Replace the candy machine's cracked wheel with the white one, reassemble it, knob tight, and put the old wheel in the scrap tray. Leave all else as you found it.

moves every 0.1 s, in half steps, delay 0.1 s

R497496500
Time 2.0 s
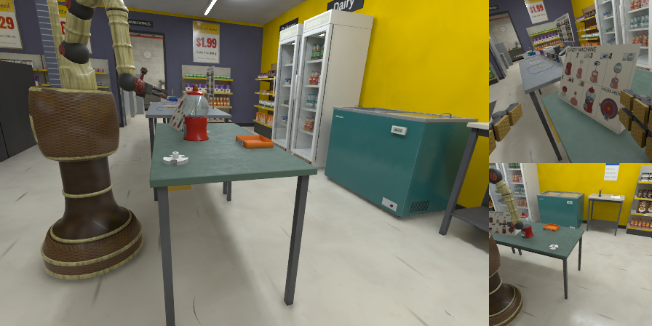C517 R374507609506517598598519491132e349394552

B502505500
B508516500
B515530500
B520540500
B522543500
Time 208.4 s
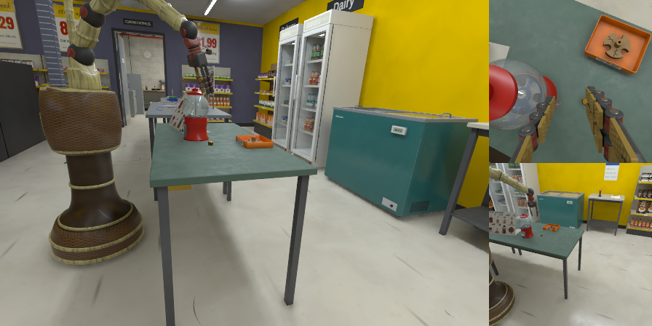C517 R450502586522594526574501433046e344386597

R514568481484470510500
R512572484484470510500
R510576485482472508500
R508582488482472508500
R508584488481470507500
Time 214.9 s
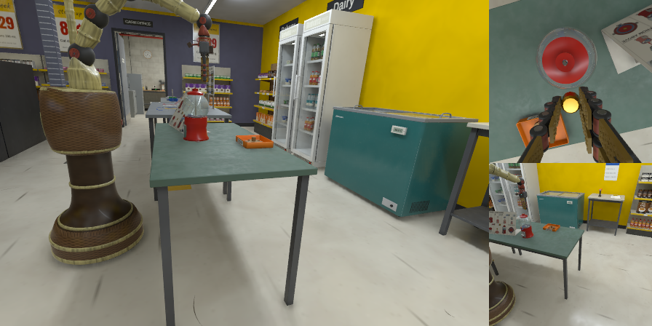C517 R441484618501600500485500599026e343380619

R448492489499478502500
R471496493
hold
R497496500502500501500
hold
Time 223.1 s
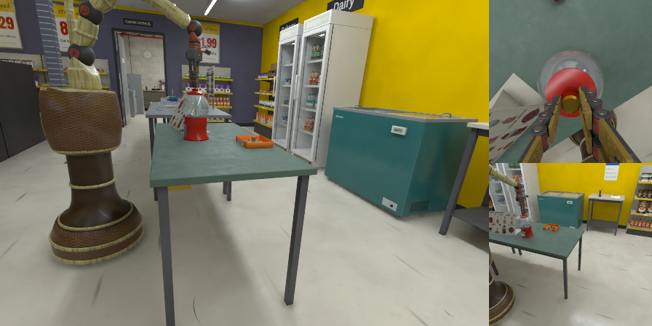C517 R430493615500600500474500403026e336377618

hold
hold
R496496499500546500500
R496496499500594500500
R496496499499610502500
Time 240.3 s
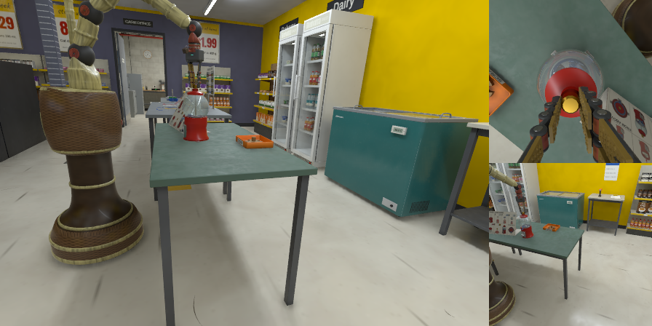C517 R430494615501600500412500548026e336377618

R494496500500612503500
R494496500500612503500
R494496500502612501500
R494496500500612500500
R494496500502612501500
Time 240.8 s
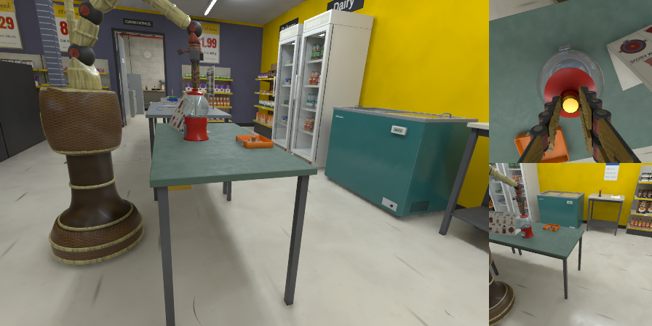C517 R430494615500600500497500600026e336377618

R494496500502612501500
R494496500502612501500
R494496500500612500500
R494496500500612500500
R494496500500610500500
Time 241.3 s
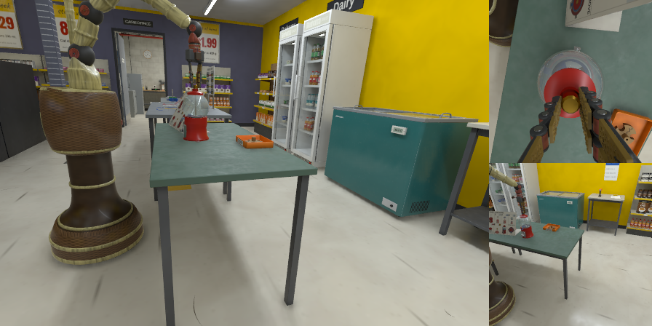C517 R430494615500600500585500552026e336377618

R494496500502610501500
R496496502502612501500
R496496502499612502500
R496496502499612502500
R497496500502612501500
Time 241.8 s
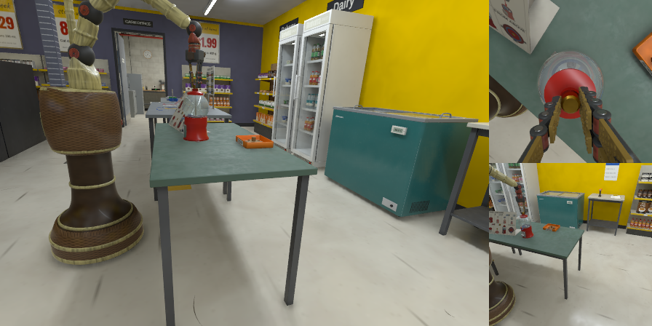C517 R430494615500600500588500453026e336377618

R496496499502610501500
R496496499502602501513
R496496499502564501500
R496496499502524501500
hold
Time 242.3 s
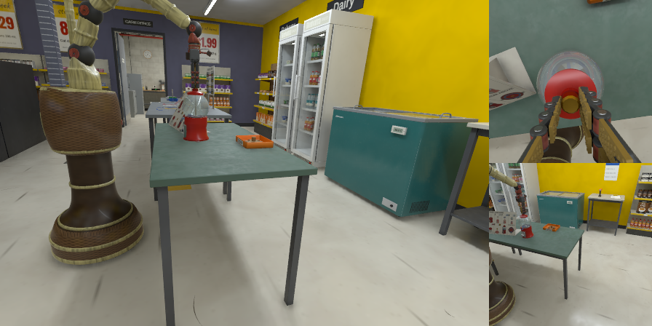C517 R430494615501600500518500402026e336377618

hold
R497496500
hold
hold
hold
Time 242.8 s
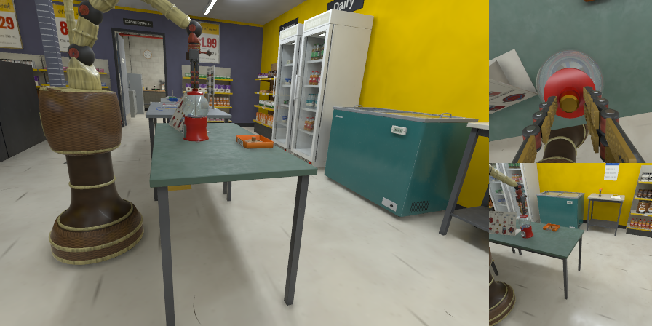C517 R430494615500600501515501401039e336377618

hold
hold
R496496502498454499500
R496496502498406499500
R496496502500390500500
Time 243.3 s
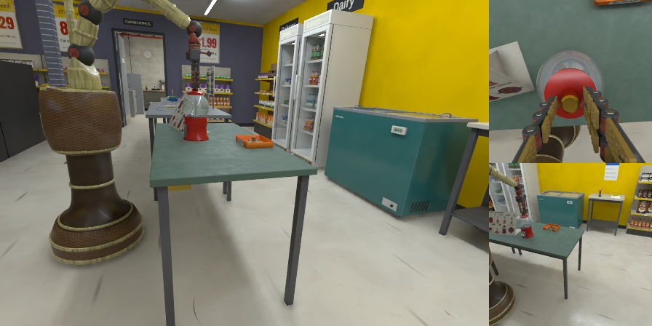C517 R430494615500600500539500408039e336377618

R497496500500390500500
R497496500500390500500
R497496500500390500500
R497496500501390498500
R496496502501390498500
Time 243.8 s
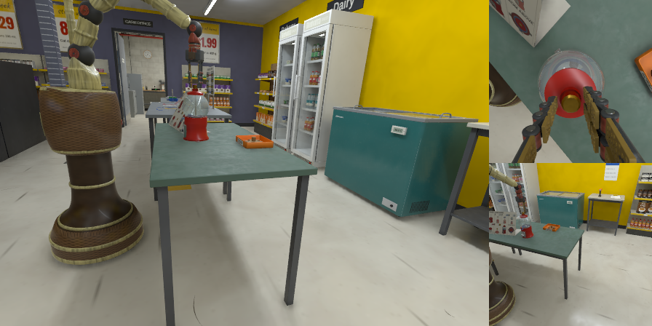C517 R430494615500600500599500488039e336377618

R496496502500390500500
R499496502500390500500
R499498502500390500500
R497498500498390499500
R496496502500390497500
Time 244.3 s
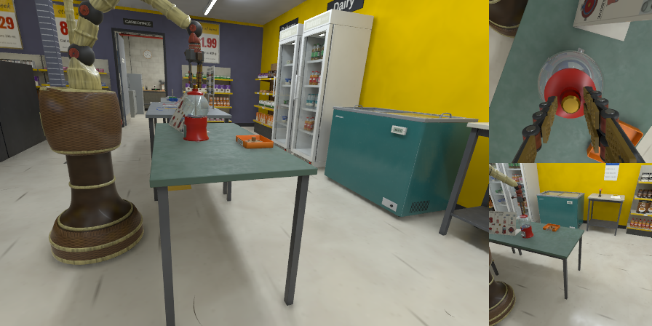C517 R430494615500600500560500580039e337377618

R496494502501390498500
R497496500500390500500
R497498500500392500500
R497498500500392500500
R497496500498390499500
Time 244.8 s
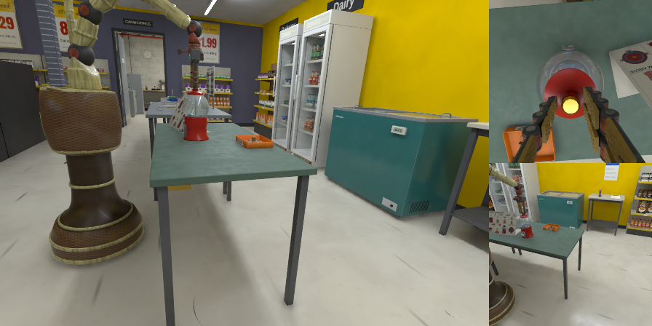C517 R430494615500600500462500592039e336377618

R496496502498390499500
R496496502500390500500
R496496502500390500500
R499496502501390498500
R499496502501390498500
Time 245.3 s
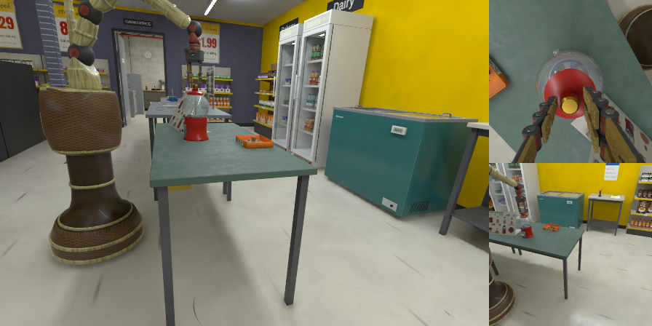C517 R430494615500600500401500513039e336377618

R497496500500390500500
R496496502500390500500
R496496502501390498500
R497496500500390497500
R497496500498398499500
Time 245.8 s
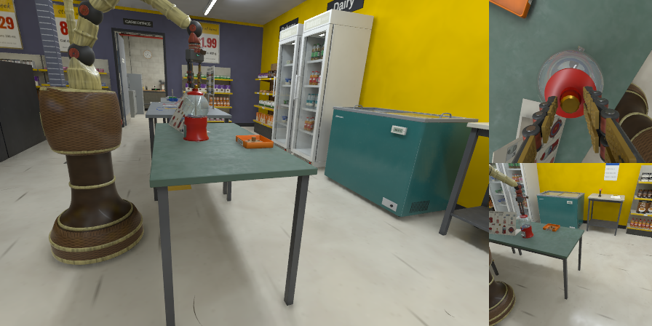C517 R430494615500600500439500420039e336377618

R496496502500436500500
hold
hold
R497496500500500500476
hold
hold
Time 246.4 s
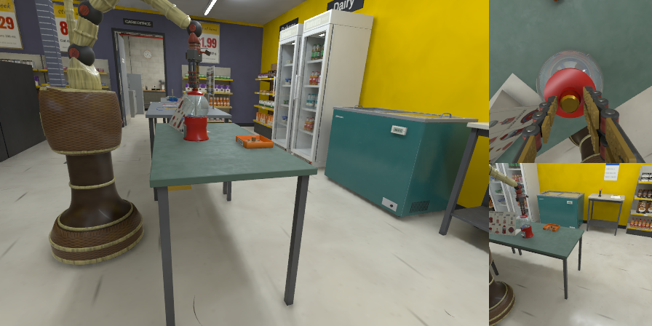C517 R430494615500600500474500403039e336377618

hold
hold
hold
hold
hold
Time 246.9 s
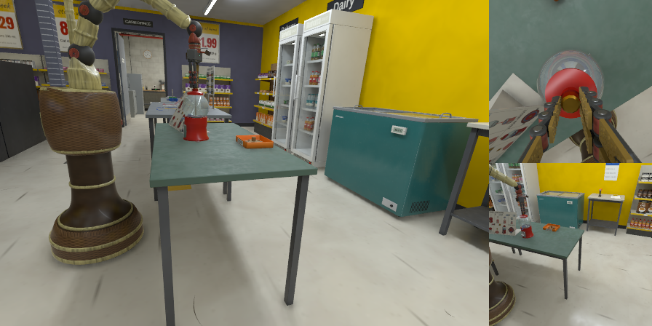C517 R430494615500600500474500403026e336378618

hold
hold
hold
hold
R496496499500546500500
R496496499500592500500
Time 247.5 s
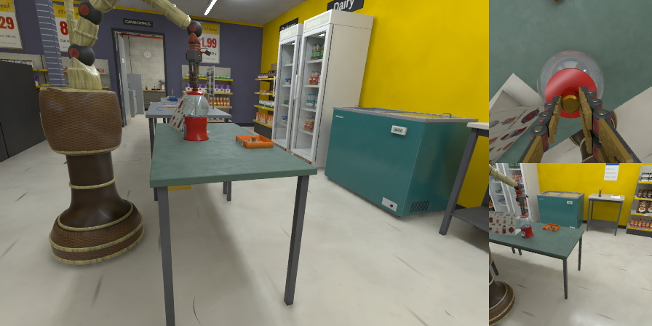C517 R430494615500600500474500403026e336377618

R496496499499606502500
R496496499499608502500
R496496499499610502500
R496496499499608502500
R496496499499608502500
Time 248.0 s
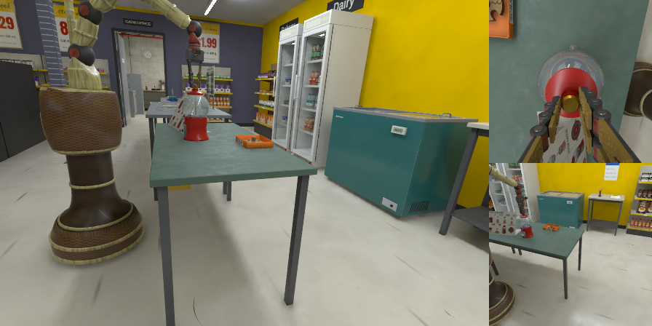C517 R430494615500600500407501464026e336377618

R496496499499608502500
R494496498500610503500
R494496498500610503500
R494496498500608503500
R493496499500608503500
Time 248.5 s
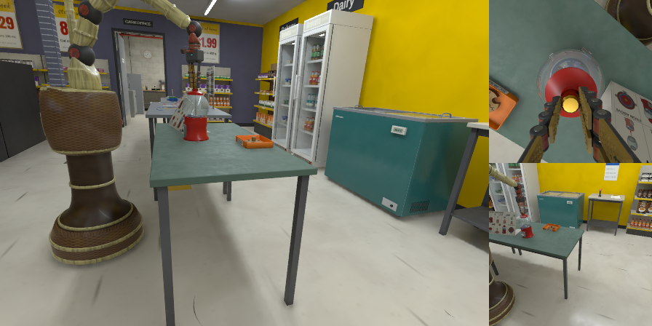C517 R430494615501600500421501561026e336377618

R494496500500610503500
R494496500500610503500
R494496500502608501500
R494496500502608501500
R494496500502610501500
